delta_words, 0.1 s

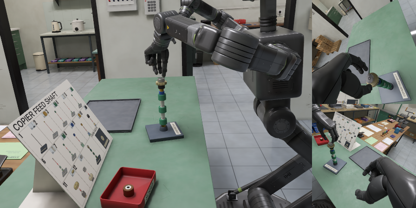R 104 203 1389, 14 91 -40, -95 0 -32, 26, tips 15 18 124, 15 75 125, 6 44 74, -10 40 66, -21 39 59. L 3 274 1072, 0 100 0, 39 0 -92, 35, tips 15 -22 125, 24 -72 126, 7 -72 125, -10 -40 66, -22 -39 59. Base. Camera 540, -2 35 94, 100 6 0

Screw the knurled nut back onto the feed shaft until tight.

R right 0 open 1t500500500i500500500m500500500r500500500l500500500 L up 2 open 1t500502500i500498500m500498500r500500500l500500500 B500500500
